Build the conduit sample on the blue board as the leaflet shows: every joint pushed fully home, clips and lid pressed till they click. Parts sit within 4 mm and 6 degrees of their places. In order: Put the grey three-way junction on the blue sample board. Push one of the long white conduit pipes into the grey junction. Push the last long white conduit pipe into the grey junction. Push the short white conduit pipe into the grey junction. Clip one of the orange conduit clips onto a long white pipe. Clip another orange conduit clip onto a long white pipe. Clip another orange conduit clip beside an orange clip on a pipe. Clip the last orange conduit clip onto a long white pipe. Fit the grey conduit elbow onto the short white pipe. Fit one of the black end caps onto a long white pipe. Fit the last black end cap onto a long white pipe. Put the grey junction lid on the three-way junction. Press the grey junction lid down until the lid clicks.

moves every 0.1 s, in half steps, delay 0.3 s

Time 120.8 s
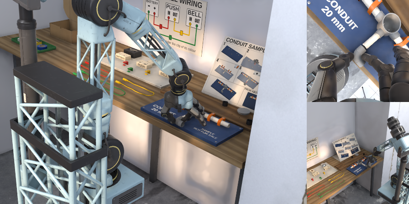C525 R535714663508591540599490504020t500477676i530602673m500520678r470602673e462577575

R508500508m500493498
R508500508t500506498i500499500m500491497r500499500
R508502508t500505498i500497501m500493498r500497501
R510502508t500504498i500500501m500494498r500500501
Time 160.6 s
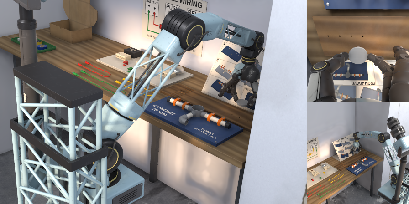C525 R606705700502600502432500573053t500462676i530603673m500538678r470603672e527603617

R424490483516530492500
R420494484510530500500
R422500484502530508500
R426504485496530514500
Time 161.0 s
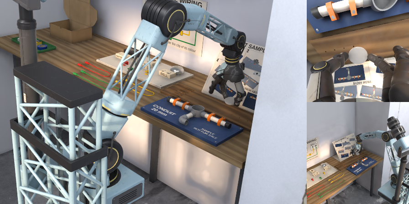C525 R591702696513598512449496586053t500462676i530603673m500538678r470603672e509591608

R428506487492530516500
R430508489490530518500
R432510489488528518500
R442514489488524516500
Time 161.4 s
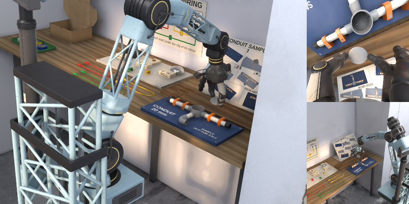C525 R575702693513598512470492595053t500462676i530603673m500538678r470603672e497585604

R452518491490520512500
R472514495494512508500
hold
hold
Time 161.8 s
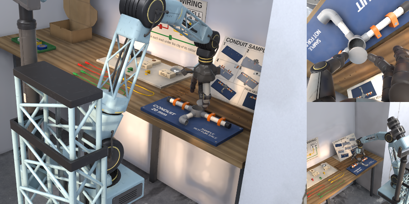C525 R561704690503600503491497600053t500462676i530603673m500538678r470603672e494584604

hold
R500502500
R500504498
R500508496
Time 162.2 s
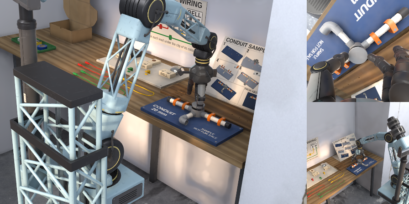C525 R557706689500600500496500600053t500462676i530603673m500538678r470603672e494585605

R500510498
R500510498
R500510500
R500508500
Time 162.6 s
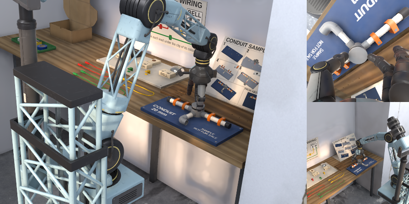C525 R557707689500600500496500600053t500462676i530603673m500538678r470603672e494585605

R500506500
R500502500502500500500
R500500500
R500500500500500500500
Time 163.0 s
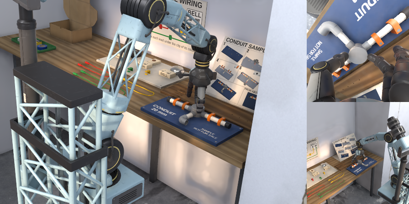C525 R557709689500600500496500600053t500462676i530603673m500538678r470603672e495585606

hold
hold
hold
hold
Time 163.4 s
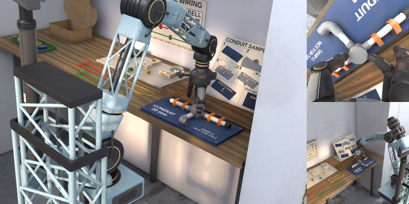C525 R557709689500600501496499600053t500462676i530603673m500538678r470603672e495585606

R500498500t500502500m500496500
Rt500501500m500500501
Rt500499500m500501500
hold
Rt500498500m500501499
R500496500
R500478502502500500500t500495500i500501499m500505500r500501499
R500462504504500498500t500494500i500511493m500504500r500511493
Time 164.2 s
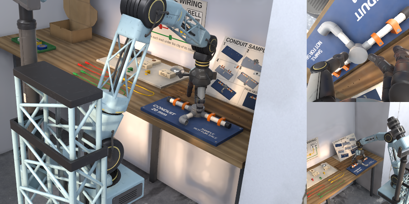C525 R557708689500600500496500600055t500461676i530603673m500540678r470603672e495585606

R498462514512500490500i500516490r500515490
R495476528520500482500i500515490r500516489
R493484536524500478500i500510492r500511492
R495490536524500478500i500506495r500507494
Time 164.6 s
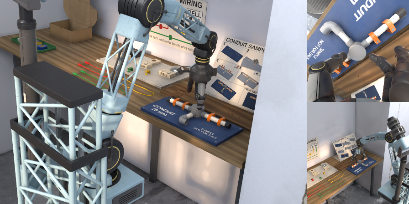C525 R557703690501600503496497600064t500457676i530609669m500543678r470609669e493584604

R495500530522500480500
R496508524518500486500i500505496r500501498
R498508512510498492500i500503497r500503497
R500504504r500503497
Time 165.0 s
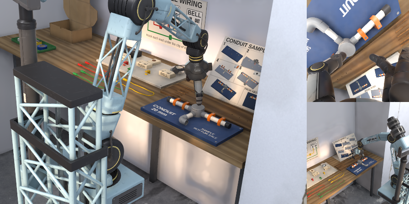C525 R556700697516597519494481598066t500455676i530621661m500544678r470622659e486581599

Rr500503497
hold
Rr500503497
R500504500r500506494
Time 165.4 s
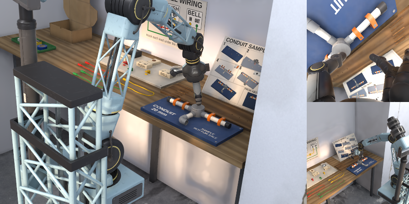C525 R556701700520595525493476597066t500455676i530624657m500544678r470619662e484581598

R500508500
R500510500
R500510500
R500512500
R500514500
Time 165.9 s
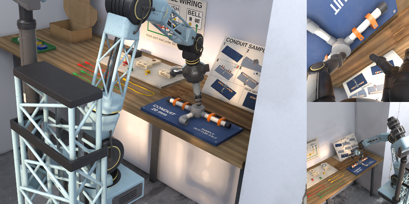C525 R556702700520595525493476597066t500455676i530625657m500544678r470618662e484581598

R500518502t500498501
R500520502
R500524502
R500526502t500496501
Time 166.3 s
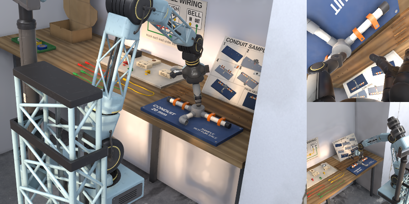C525 R556703699520595525493476597065t500456675i530625657m500544678r470619662e484581598

R500526504t500495502
R500500504504500500500
Rt500494502
Rt500494502
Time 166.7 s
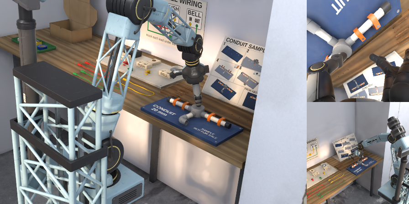C525 R556704699521595523493478597063t500457675i530625657m500544678r470619662e485581599

Rt500497501
hold
hold
R500482500504500502500t500493500m500503500
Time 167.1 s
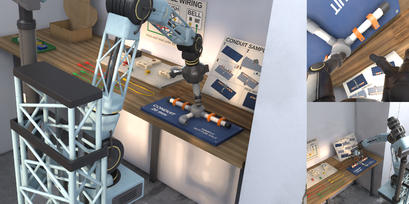C525 R556703700521595524492477597066t500454676i530625657m500544678r470619662e484581599

R500458498t500488500m500507500
R496440490t500489499m500510500
R490442482502500498500t500491499m500511500
R481456464t500491499m500511500
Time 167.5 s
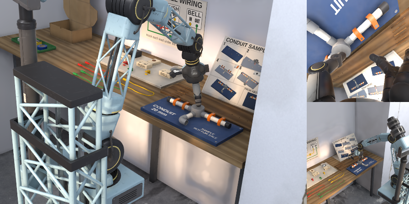C525 R556702700520595525493476597069t500452677i530625657m500544678r470619662e484581598

R473470447502500498500t500490500m500511500
R469478439504500498500t500489500m500512500
R467480439t500490500m500510500
R467482439502500500500t500493500
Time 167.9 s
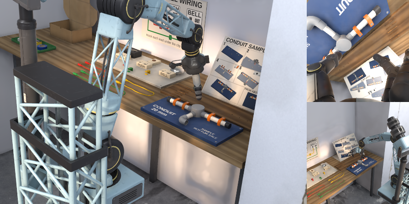C525 R554691696521594526493475597093t500441676i530625657m500557678r470619662e477579591

R469482439502500500500m500503500
R469482437504500498500
R469484441
R481490464
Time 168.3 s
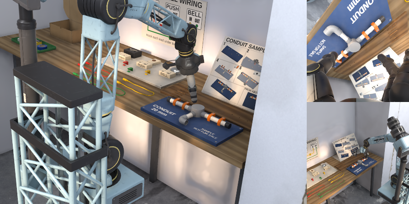C525 R547686683522593529492472596117t500429676i530625657m500569678r470619662e464577579

R494496488
hold
hold
hold
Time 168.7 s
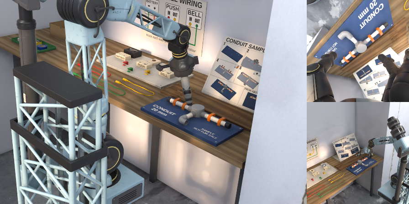C525 R541683672524592531492470595119t500428676i530625657m500570678r470619662e452578569

hold
hold
hold
hold
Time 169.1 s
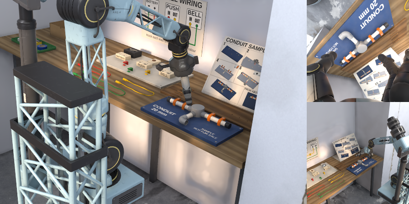C525 R542683672523592530492471595119t500428676i530625657m500570678r470619662e452577570

hold
hold
hold
hold
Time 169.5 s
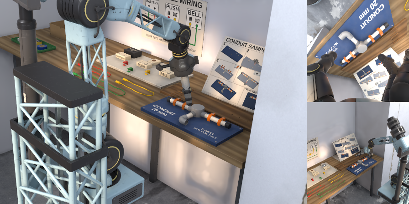C525 R542683672523592530492471595119t500428676i530625657m500570678r470619662e452577570

hold
hold
hold
hold
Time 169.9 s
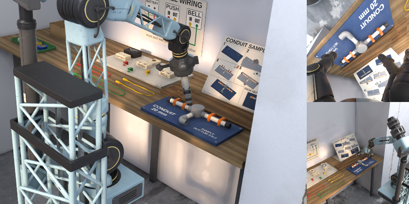C525 R542683672523592530492471595119t500428676i530625657m500570678r470619662e452577570

done
